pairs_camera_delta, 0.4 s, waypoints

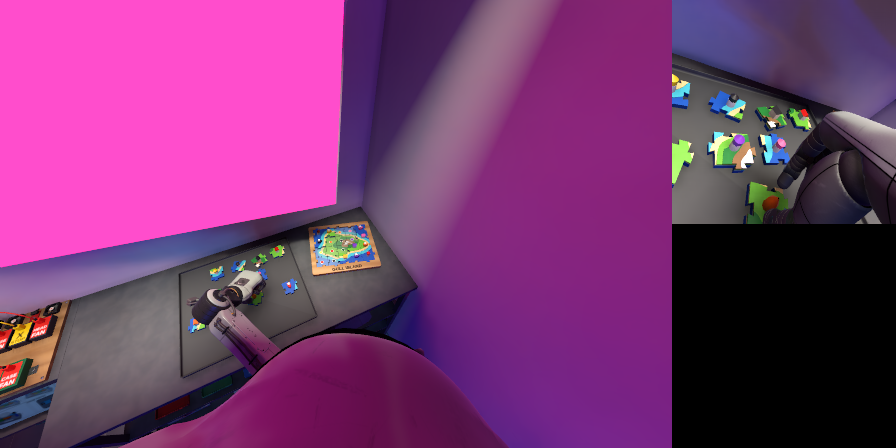R -311 257 853, 1 62 79, 23 -77 60, 14, tips 19 33 149, 20 79 150, 8 52 89, -14 48 80. Base. Head 9 50. Camera 868, 0 -65 -76

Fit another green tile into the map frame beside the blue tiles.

position x=+0 y=+8 z=+10 rotation rx=+0.1 ry=-0.1 rz=+0.0 grip=-10 thumb thumb_x=+0 thumb_y=+6 thumb_z=+0 index index_x=+1 index_y=-9 index_z=+0 middle middle_x=+0 middle_y=+0 middle_z=-1 ring ring_x=+0 ring_y=+0 ring_z=+0 | base forward=+0 left=+0 turn_left=+0.0
